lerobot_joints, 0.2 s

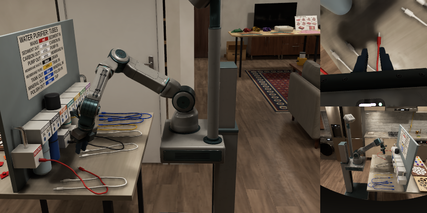R joints 2 55 68 103 -78 74 121, 511 309 123, 33 -16 -93, -46 -89 -2, 24. Torso joints 555. Base. Camera 22 1564 768, 10 -94 -33, -100 -9 -4
{"j1.pos": 2.4, "j2.pos": 55.2, "j3.pos": 68.1, "j4.pos": 102.6, "j5.pos": -78.1, "j6.pos": 74.1, "j7.pos": 121.0, "grip.pos": 22, "t1.pos": 554.6, "forward.pos": 0.0, "left.pos": 0.0, "turn_left.pos": 0.0}

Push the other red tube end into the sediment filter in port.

{"j1.pos": 2.0, "j2.pos": 58.4, "j3.pos": 64.7, "j4.pos": 103.7, "j5.pos": -79.9, "j6.pos": 72.3, "j7.pos": 127.6, "grip.pos": 21, "t1.pos": 555.9, "forward.pos": 0.0, "left.pos": 0.0, "turn_left.pos": 0.0}
